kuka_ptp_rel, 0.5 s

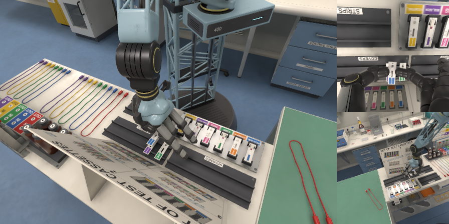R joints 65 39 18 113 -15 30 -71, 467 -455 48, 6 3 -100, 82 57 6, 12, tips 0 -20 158, 30 116 164, 0 15 161, -30 116 164. Torso joints 523. Camera 818 -538 565, -62 22 -75, 40 92 -5

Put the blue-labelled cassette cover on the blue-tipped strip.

PTP_REL {A1 -10.41, A2 -1.40, A3 -0.43, A4 2.97, A5 0.63, A6 -2.18, A7 8.95}
GRIP(8.6)
